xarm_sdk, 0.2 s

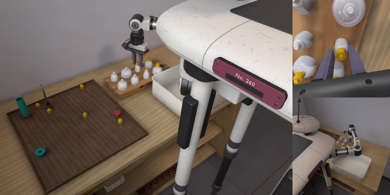R 729 -98 845, 0 0 -100, 92 39 0, 27. Base. Camera -169 538 1528, 60 -47 -64, -61 -79 1
arm.set_servo_cartesian([729.0, -98.5, 845.0, 179.9, 0.0, 112.8])
arm.set_gripper_position(210)
base.move(0.0, 0.0, 0.0)

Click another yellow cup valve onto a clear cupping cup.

arm.set_servo_cartesian([728.9, -98.5, 854.0, 179.8, 0.0, 112.8])
base.move(-0.1, -0.1, 0.0)
